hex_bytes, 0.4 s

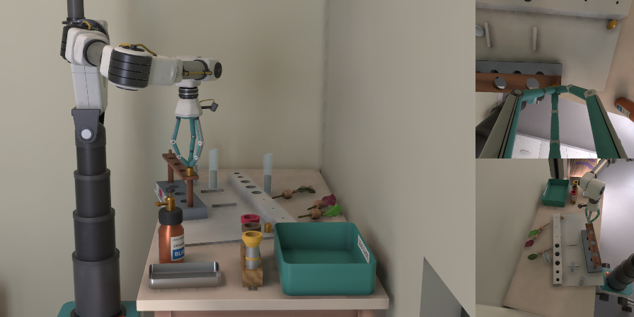R -146 519 2084, 0 100 1, -18 1 -98, 0, tips 0 -5 199, 5 3 199, -5 3 199. Base. Camera 705, 0 24 97, 100 0 0

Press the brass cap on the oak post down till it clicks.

7F87F9888800800800DEC8008B77AC7237857898DC77A789800800800
